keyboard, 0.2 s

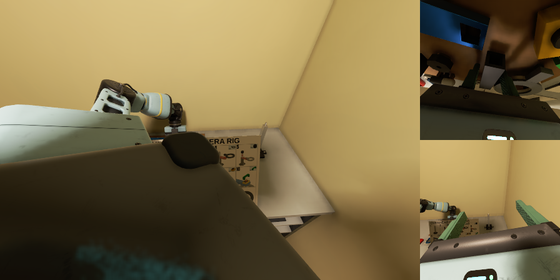R 296 26 32, -2 7 100, 98 -20 3, 110. L -181 573 545, 4 88 -48, 100 0 9, 44. Base. Head 57 43. Camera 1398, 0 69 73, 100 0 0

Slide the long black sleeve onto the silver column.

L> f1 x40
